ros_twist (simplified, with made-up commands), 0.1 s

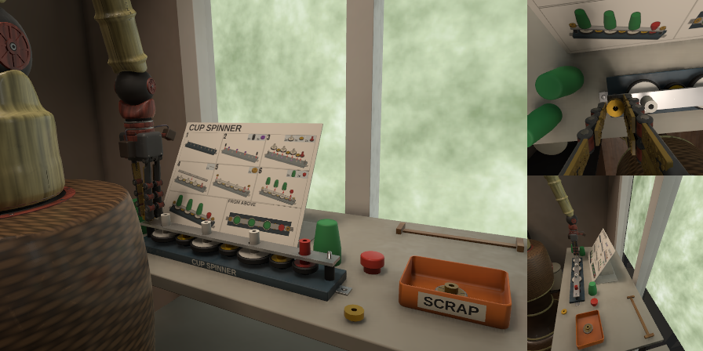R 407 55 87, 0 0 -100, -28 -96 0, 28. Camera -302 -488 338, 92 33 -21, 33 -94 -4

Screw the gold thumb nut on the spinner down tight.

twist: {linear: {x: 0.000, y: 0.000, z: 0.000}, angular: {x: 0.00, y: 0.00, z: -0.04}}
gripper: {position: 0.023}
